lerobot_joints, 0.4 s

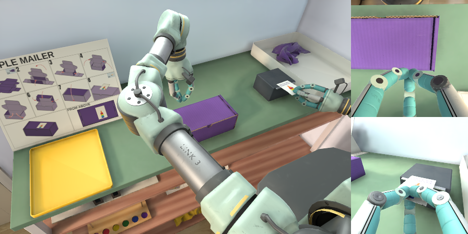R joints 66 83 -109 118 -73 -39 -77, 492 -340 86, 89 44 -10, 34 -80 -50, 0, tips 0 -7 146, 6 4 146, -7 5 147. L joints 92 19 -79 62 -133 129 118, 590 125 148, -13 -6 -99, -50 87 1, 0, tips 0 6 148, 7 -4 148, -8 -5 148. Torso joints 317. Base. Camera 68 387 665, 62 -29 -73, -42 -91 0
{"right_j1.pos": 66.5, "right_j2.pos": 83.3, "right_j3.pos": -109.4, "right_j4.pos": 118.4, "right_j5.pos": -72.9, "right_j6.pos": -39.1, "right_j7.pos": -76.9, "right_grip.pos": 0, "right_thumb_x.pos": 0.0, "right_thumb_y.pos": -6.5, "right_thumb_z.pos": 146.4, "right_index_x.pos": 6.2, "right_index_y.pos": 3.7, "right_index_z.pos": 146.3, "right_middle_x.pos": -7.3, "right_middle_y.pos": 4.9, "right_middle_z.pos": 146.6, "left_j1.pos": 91.5, "left_j2.pos": 18.8, "left_j3.pos": -79.5, "left_j4.pos": 62.2, "left_j5.pos": -133.0, "left_j6.pos": 129.4, "left_j7.pos": 117.9, "left_grip.pos": 0, "left_thumb_x.pos": 0.0, "left_thumb_y.pos": 6.1, "left_thumb_z.pos": 147.8, "left_index_x.pos": 7.3, "left_index_y.pos": -4.3, "left_index_z.pos": 148.1, "left_middle_x.pos": -7.7, "left_middle_y.pos": -4.5, "left_middle_z.pos": 147.6, "t1.pos": 316.7, "forward.pos": 0.0, "left.pos": 0.0, "turn_left.pos": 0.0}

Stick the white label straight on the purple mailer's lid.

{"right_j1.pos": 73.0, "right_j2.pos": 87.2, "right_j3.pos": -104.9, "right_j4.pos": 134.6, "right_j5.pos": -35.1, "right_j6.pos": -30.3, "right_j7.pos": -112.9, "right_grip.pos": 0, "right_thumb_x.pos": 0.0, "right_thumb_y.pos": 0.7, "right_thumb_z.pos": 142.4, "right_index_x.pos": -2.9, "right_index_y.pos": -2.1, "right_index_z.pos": 141.0, "right_middle_x.pos": 2.7, "right_middle_y.pos": -1.1, "right_middle_z.pos": 140.6, "left_j1.pos": 91.3, "left_j2.pos": 17.7, "left_j3.pos": -79.4, "left_j4.pos": 61.4, "left_j5.pos": -133.1, "left_j6.pos": 129.1, "left_j7.pos": 118.2, "left_grip.pos": 0, "left_thumb_x.pos": 0.0, "left_thumb_y.pos": 1.1, "left_thumb_z.pos": 144.8, "left_index_x.pos": 0.5, "left_index_y.pos": -0.4, "left_index_z.pos": 144.2, "left_middle_x.pos": -3.1, "left_middle_y.pos": -1.7, "left_middle_z.pos": 144.5, "t1.pos": 316.7, "forward.pos": 0.1, "left.pos": 0.1, "turn_left.pos": 0.0}
